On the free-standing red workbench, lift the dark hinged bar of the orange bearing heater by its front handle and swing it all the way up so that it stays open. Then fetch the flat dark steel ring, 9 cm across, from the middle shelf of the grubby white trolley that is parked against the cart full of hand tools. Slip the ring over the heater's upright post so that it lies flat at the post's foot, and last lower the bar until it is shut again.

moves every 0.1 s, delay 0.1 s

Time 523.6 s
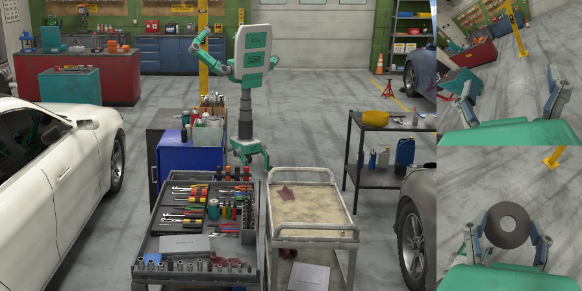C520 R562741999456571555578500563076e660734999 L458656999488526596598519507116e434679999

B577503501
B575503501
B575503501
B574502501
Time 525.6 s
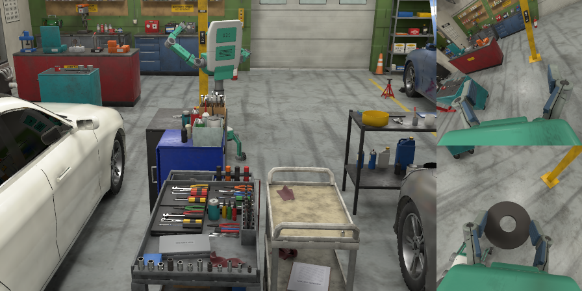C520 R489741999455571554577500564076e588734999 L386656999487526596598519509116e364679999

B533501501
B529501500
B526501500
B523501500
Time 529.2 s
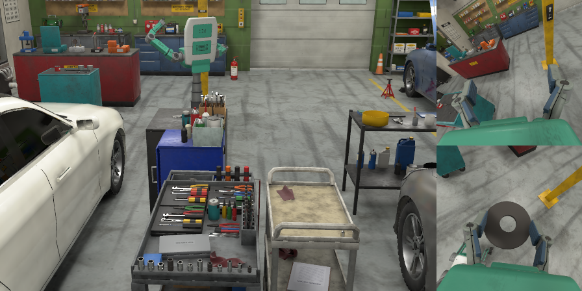C520 R416741999454571554576500565076e515734999 L313656999485526595598519510116e293679999

B574503501
B575502501
B576502501
B578502501
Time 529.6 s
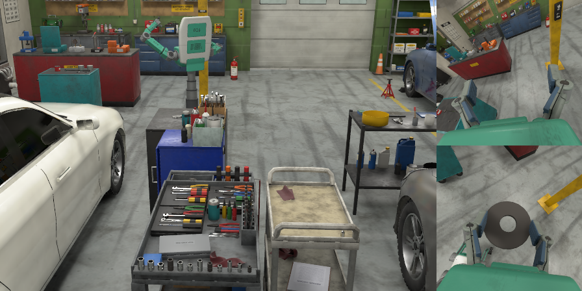C520 R398741999454571554576500565076e497734999 L295656999485526595598519510116e275679999

B579503501
B579503501
B579503501
B579503501
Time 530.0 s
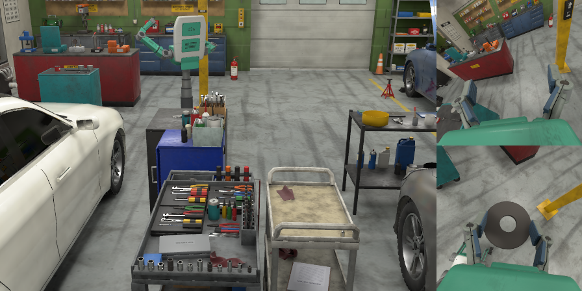C520 R379741999454571554576500565076e477734999 L276656999485526595598519511116e257679999

B579503501
B580503501
B580502501
B579502501
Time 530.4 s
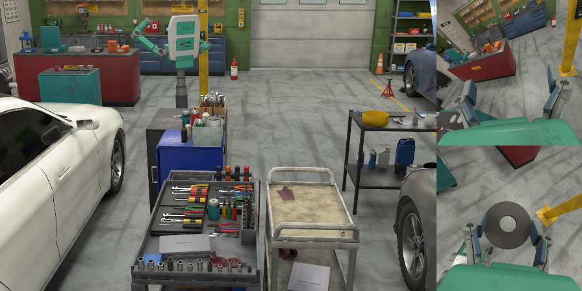C520 R359741999454571553576500565076e458734999 L257656999484526595598519511116e238679999

B579503501
B577503501
B577503501
B576502501
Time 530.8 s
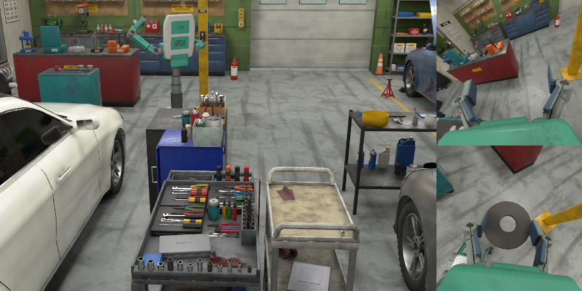C520 R340741999454571553576500566076e439734999 L238656999484526595598519511116e219679999

B575502501
B573502501
B572503501
B570503501
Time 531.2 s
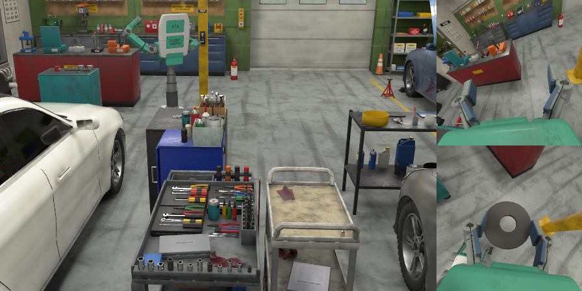C520 R322741999453571553575500566076e421734999 L220656999484526595598519511116e202679999

B569503501
B566502501
B565502500
B563502500
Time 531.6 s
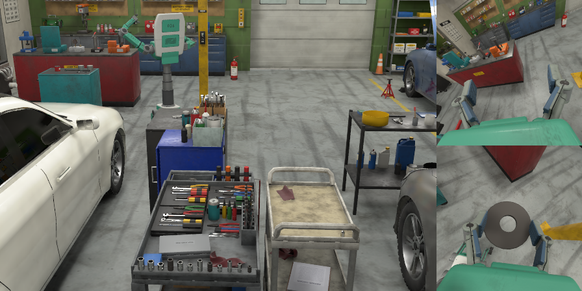C520 R306741999453571553575500566076e405734999 L204656999484526595598519512116e186679999

B560502501
B557502501
B555502501
B552502501
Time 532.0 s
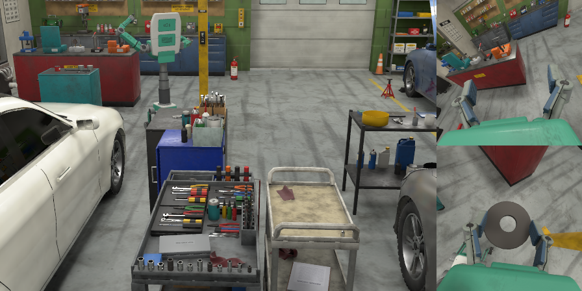C520 R291741999453571553575500566076e390734999 L190656999483526595597519512116e172679999

B550502501
B547501500
B544501500
B541501501
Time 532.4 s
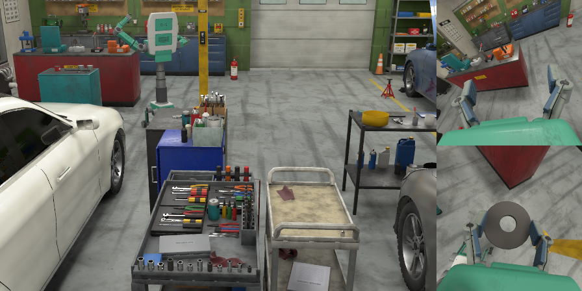C520 R280741999453571553575500566076e379734999 L178656999483526595597519512116e160679999

B537502501
B534501500
B532501500
B528501501
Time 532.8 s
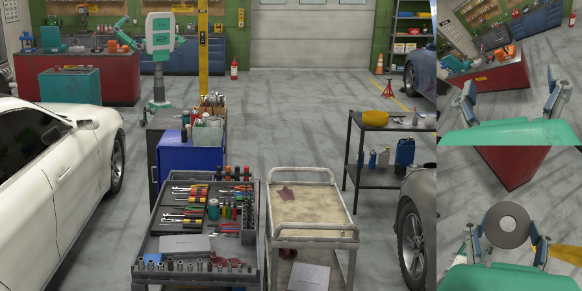C520 R271741999453571553575500566076e370734999 L169656999483526595597519512116e152679999

B524501501
B521501500
B517501500
B514501500
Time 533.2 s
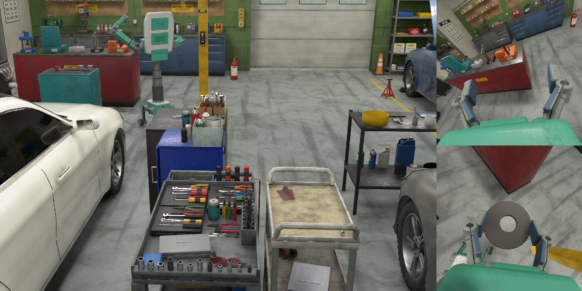C520 R265741999453571553575500566076e364734999 L164656999483526595597519512116e146679999

B510500500
B507500500
hold
hold
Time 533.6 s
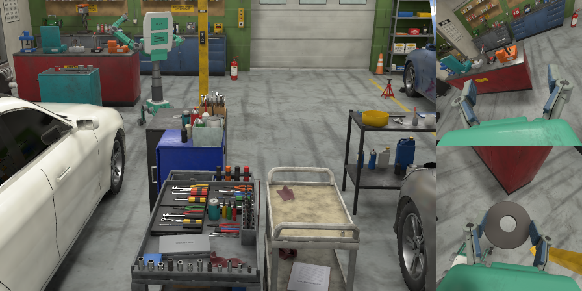C520 R264741999453571553575500566076e363734999 L162656999483526595597519512116e145679999

hold
B501500500
B505497501
B511494503
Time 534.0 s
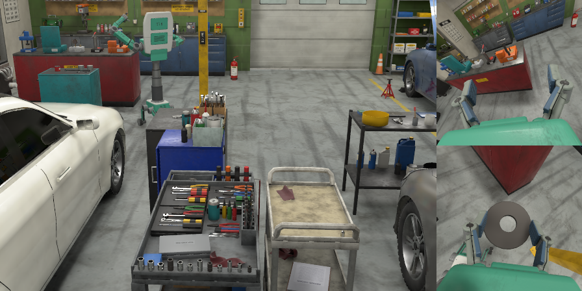C520 R263741999453571553575500566076e362734999 L162656999483526595597519512116e144679999

B517490505
B523487506
B530483508
B536480510
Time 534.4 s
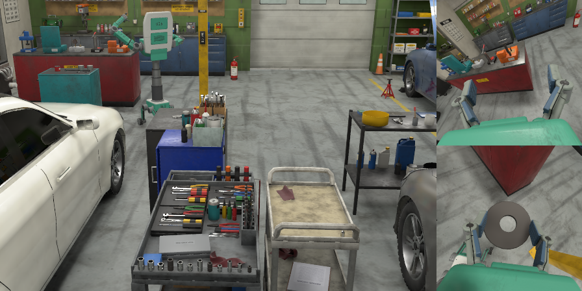C520 R260741999452571552574500568076e359734999 L159656999481526595597519514116e144679999

B542477511
B546474513
B551472514
B555470515
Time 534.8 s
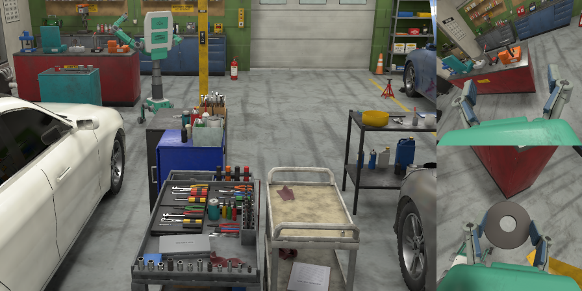C520 R253741999450571550571500570076e352734999 L154656999478526594597519518116e144679999

B559468516
B561467516
B563466517
B565464518
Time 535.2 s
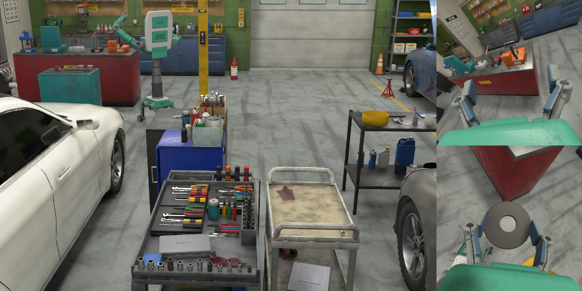C520 R243741999448571548568500574076e341734999 L146656999473526593596519522116e141679999

B566464518
B566464517
B566464517
B565464518
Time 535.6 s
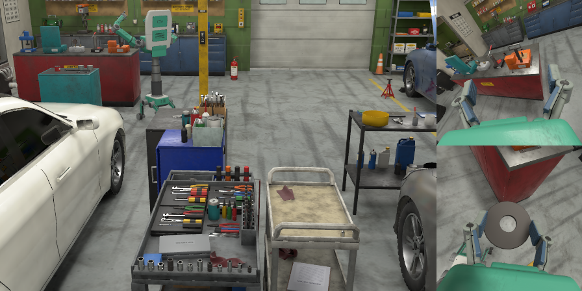C520 R230741999445571545564500577076e328734999 L137656999469526591594519527116e138679999

B562466517
B559467516
B557469515
B553471514
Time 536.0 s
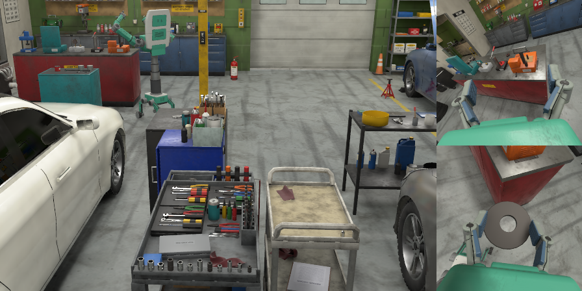C520 R217741999443571542560500580076e314734999 L127656999464526590593519532116e134679999

B550473514
B545476513
B539479511
B533481508
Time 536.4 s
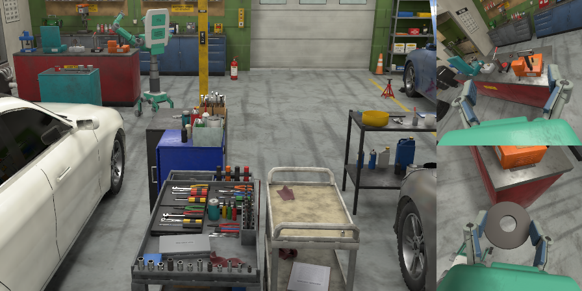C520 R206741999442571540557500582076e302734999 L118656999461526588592519535116e130679999

B527484507
B521488506
B515492504
B508495502
